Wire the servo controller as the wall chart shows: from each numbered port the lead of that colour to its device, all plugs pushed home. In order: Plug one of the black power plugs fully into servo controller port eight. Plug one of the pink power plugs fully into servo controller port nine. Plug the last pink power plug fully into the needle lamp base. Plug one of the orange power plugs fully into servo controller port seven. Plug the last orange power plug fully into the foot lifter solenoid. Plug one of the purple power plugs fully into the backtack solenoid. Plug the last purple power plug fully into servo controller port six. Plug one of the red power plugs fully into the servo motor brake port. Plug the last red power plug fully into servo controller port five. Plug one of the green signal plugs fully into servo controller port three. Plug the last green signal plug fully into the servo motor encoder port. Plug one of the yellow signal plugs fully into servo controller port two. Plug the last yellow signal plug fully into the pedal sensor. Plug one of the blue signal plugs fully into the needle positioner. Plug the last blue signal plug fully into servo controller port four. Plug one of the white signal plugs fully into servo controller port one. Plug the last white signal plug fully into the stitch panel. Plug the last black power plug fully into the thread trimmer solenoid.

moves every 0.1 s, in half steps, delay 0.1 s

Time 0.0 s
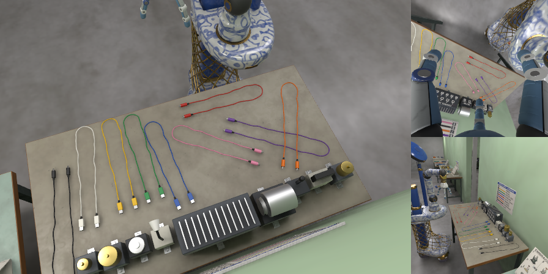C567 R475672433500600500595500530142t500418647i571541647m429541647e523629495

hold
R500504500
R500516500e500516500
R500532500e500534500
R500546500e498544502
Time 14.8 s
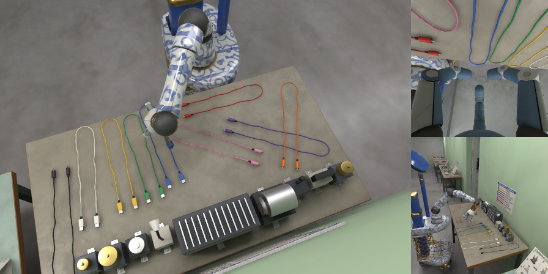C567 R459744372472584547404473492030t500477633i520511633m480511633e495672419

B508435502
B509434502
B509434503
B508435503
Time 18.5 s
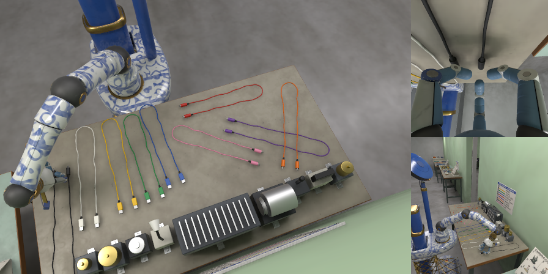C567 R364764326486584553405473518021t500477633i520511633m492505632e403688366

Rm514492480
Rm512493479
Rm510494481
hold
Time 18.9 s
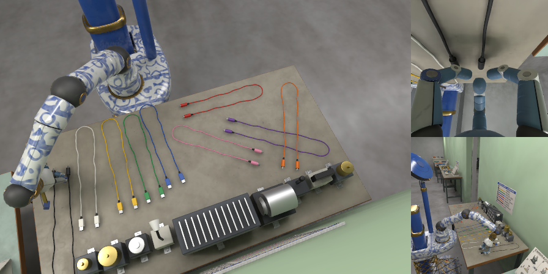C567 R364764326486584553405473518025t500477633i520511633m513492604e403688366

hold
hold
R498506504m500500499
R496512506500498500500
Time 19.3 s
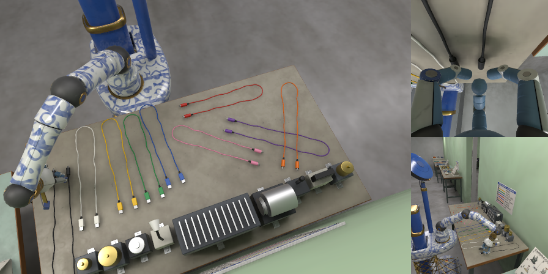C567 R364764326486584553405473518029t500477633i520511633m518489596e403688366

R496518506
R496524504
R498524502
R500518500
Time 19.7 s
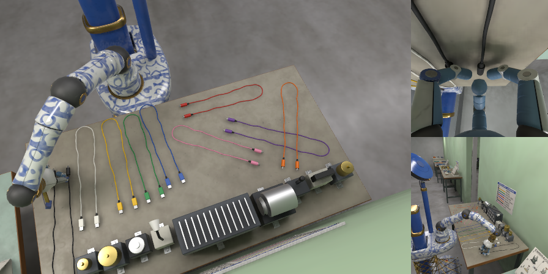C567 R363768328486584553405473517029t500477633i520511633m518490595e402688365

R500510500
hold
hold
hold
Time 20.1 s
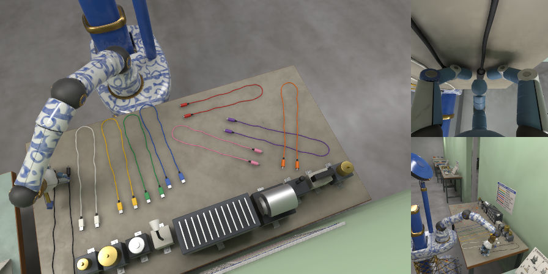C567 R363770328486584552405473517029t500477633i520511633m518490595e402689365

hold
R500500500
R500502500
hold
hold
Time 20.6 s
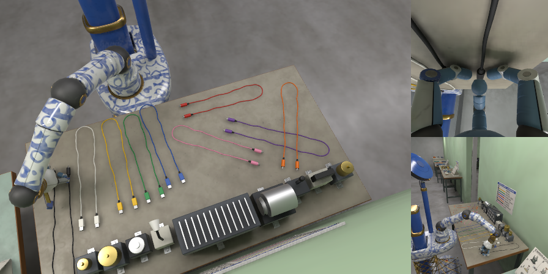C567 R363770328486584552405473517029t500477633i520511633m518490595e402689365

hold
R500500500
R500502500
hold
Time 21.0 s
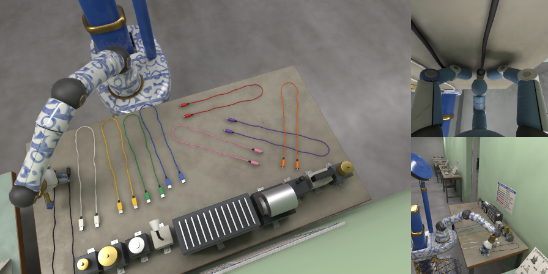C567 R363770328486584552405473517029t500477633i520511633m518490595e402689365

hold
R500502500
hold
hold
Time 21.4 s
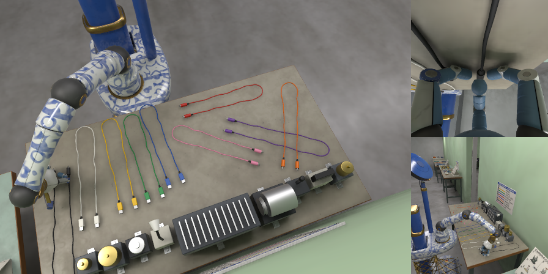C567 R363771327486584552405473517028t500477632i519512633m518490595e402689365

R500502500t500511506i489493503
Rt500516507
Rt500512506i492495503
Ri494495500
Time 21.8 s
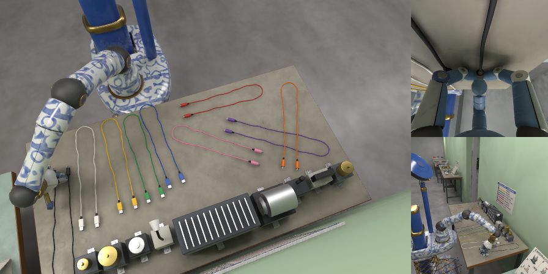C567 R364770327486584552405473517016t500488638i513510637m518490595e402689365

Ri494492497
Ri494491496
hold
Ri494492495
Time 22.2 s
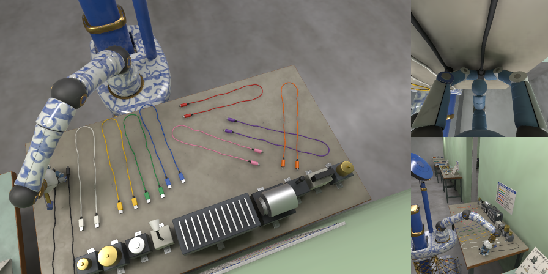C567 R364770327486584552405474517016t500489640i513510639m518490595e402689365

hold
Ri493492495
hold
hold
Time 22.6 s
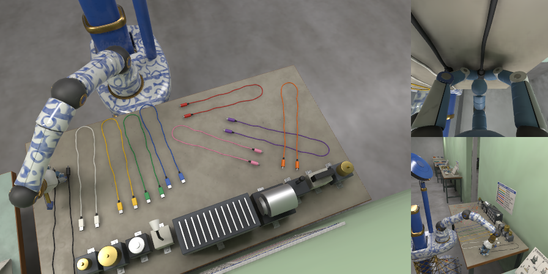C567 R364770327486584552405474517016t500489640i512510638m518490595e402689365

Rt500515499i486489496
Rt500516498i486489495
Ri486487493
Rt500511496i487482490
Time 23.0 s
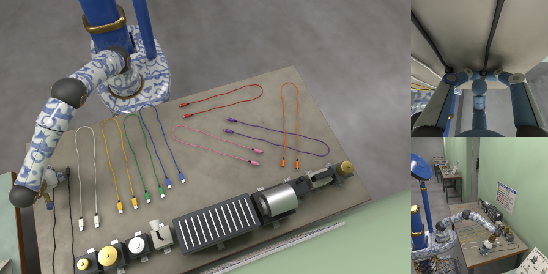C567 R364770327486584552405474517014t500494642i511515642m518490595e402689365

Ri487480489
hold
hold
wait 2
R496500500
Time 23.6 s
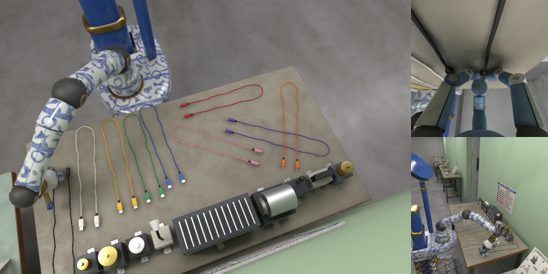C567 R364770327486584552405473517014t500495643i511515642m518490595e403689365

R498488496
R503476482
R512462469500498500500
R522456474500488500500
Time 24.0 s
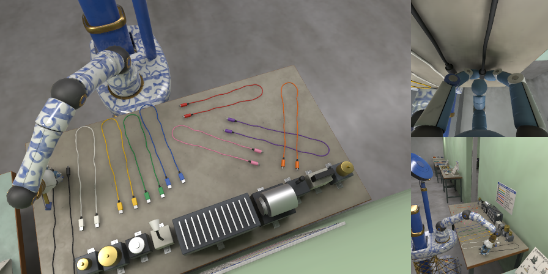C567 R364767325486584552405473517014t500493646i510513642m518490595e402690364

R531454490500478500500
R540460499500470502500
R546470501502464500500
R548478500502462500500
